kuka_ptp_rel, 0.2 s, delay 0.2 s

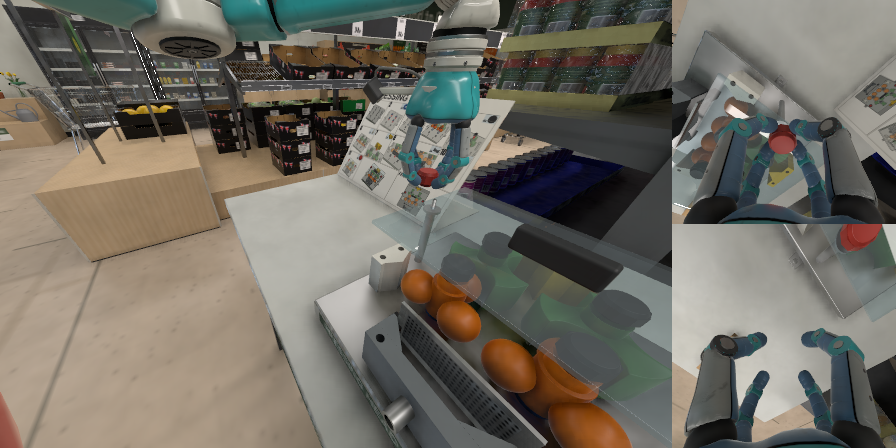R joints 47 83 -47 133 88 -88 85, 323 -330 1015, -1 1 -100, 92 -40 -1, 53, tips 0 -33 123, 34 0 124, 0 33 123, -34 0 123. L joints 75 30 -62 84 -101 95 122, 488 85 1006, 0 -1 -100, 56 83 -1, 24, tips 0 17 122, 19 0 122, 0 -20 122, -18 0 122. Torso joints 519. Base. Head 30 34. Camera 153 44 1131, 72 41 -56, 50 -87 0

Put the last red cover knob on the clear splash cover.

R: PTP_REL {A1 -0.13, A2 0.17, A3 0.04, A4 0.01, A5 0.02, A6 0.15, A7 -0.14}
R: GRIP(53.5)
L: PTP_REL {A1 -0.20, A2 -0.25, A3 -0.07, A4 0.16, A5 -0.39, A6 -0.39, A7 0.64}
L: GRIP(9.4)
